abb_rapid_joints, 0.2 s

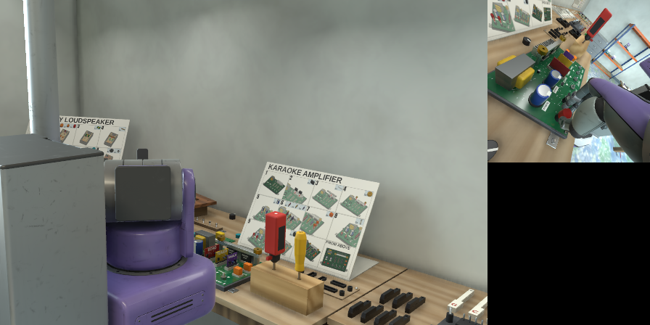R joints -54 80 240 -21 -109 144, 483 463 57, 1 1 -100, -3 -100 -1, 13, tips 15 33 122, 24 61 123, 6 62 122, -8 29 64, -17 31 57. Torso joints 690. Base. Camera -525 -779 646, 72 67 -21, 68 -73 3
MoveAbsJ [-53.8,79.5,239.5,-21.5,-109.2,144.1], vmax, fine, tool0;
g_MoveTo 13.1;
Set_thumb [15.3,33.4,122.3];
Set_index [23.7,60.7,122.5];
Set_middle [6.0,62.2,122.3];
Set_ring [-7.7,29.1,64.4];
Set_little [-16.9,31.0,56.7];
Set_torso [689.9];
Set_base [0.0,0.0,0.0];

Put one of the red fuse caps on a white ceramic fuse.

MoveAbsJ [-53.4,79.7,245.1,-20.2,-110.5,146.2], vmax, fine, tool0;
g_MoveTo 0.0;
Set_thumb [17.3,47.2,117.6];
Set_index [22.1,52.9,120.7];
Set_middle [6.2,53.3,118.6];
Set_ring [-8.0,29.4,63.0];
Set_little [-16.1,30.7,58.3];
Set_base [0.0,-0.1,0.0];
